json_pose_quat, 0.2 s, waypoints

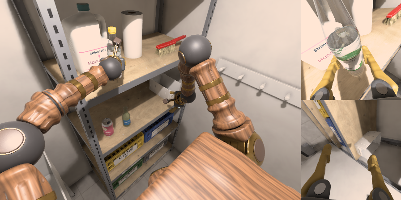R 446 -441 229, 57 -29 -77, 55 -56 62, 100. L 612 -175 517, 76 -55 -35, -58 -81 -1, 55. Camera 75 142 836, 51 -54 -67, -69 -72 6
{"right": {"position": [0.446, -0.441, 0.229], "rotation": [0.267, 0.856, 0.386, 0.214], "gripper": 0.100}, "left": {"position": [0.612, -0.175, 0.517], "rotation": [0.171, 0.780, -0.255, 0.545], "gripper": 0.055}}

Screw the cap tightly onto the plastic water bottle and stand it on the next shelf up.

{"left": {"position": [0.615, -0.176, 0.507], "gripper": 0.052}}
